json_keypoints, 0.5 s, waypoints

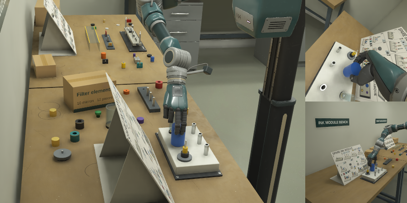R 399 205 102, 0 0 -100, 30 96 0, 39, tips 15 21 124, 24 76 125, 6 75 125, -10 40 63, -21 39 57. Base. Camera 891 1407 803, -28 -86 -43, -95 29 5
{"arm": {"points": [398.9, 205.5, 222.3, 390.4, 176.7, 102.5, 407.9, 233.2, 102.2], "thumb": [14.8, 21.4, 124.2], "index": [23.6, 75.7, 125.3], "middle": [6.2, 75.4, 125.5], "ring": [-9.8, 40.3, 63.3], "little": [-21.2, 39.2, 57.3]}, "base": [0.0, 0.0, 0.000]}

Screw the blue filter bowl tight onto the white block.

{"arm": {"points": [397.6, 206.8, 221.9, 380.7, 193.2, 101.9, 416.1, 218.5, 101.9], "thumb": [16.4, 38.4, 120.2], "index": [22.6, 65.7, 123.3], "middle": [6.3, 65.4, 122.5], "ring": [-9.7, 41.3, 57.8], "little": [-20.7, 40.0, 52.9]}, "base": [0.0, -0.1, 0.000]}
